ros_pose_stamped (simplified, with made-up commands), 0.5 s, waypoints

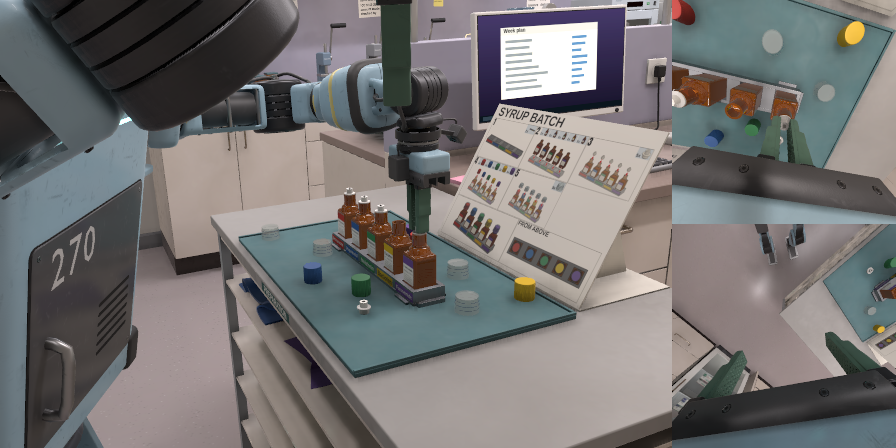R 425 -75 401, 0 0 -100, 0 100 0, 110. L 457 346 135, 0 -1 -100, 46 -89 1, 11. Base. Camera 425 -631 457, -10 95 -31, 100 9 -5
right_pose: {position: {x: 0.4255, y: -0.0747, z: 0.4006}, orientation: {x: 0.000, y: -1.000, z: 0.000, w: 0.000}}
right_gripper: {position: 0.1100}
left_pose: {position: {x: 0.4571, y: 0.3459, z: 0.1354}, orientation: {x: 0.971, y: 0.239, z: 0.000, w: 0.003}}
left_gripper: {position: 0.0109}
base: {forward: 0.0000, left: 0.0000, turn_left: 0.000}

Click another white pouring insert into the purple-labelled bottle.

right_pose: {position: {x: 0.4254, y: -0.0748, z: 0.4005}, orientation: {x: 0.000, y: -1.000, z: 0.000, w: 0.000}}
left_pose: {position: {x: 0.4573, y: 0.3458, z: 0.1250}, orientation: {x: 0.971, y: 0.239, z: 0.001, w: 0.003}}
left_gripper: {position: 0.0000}
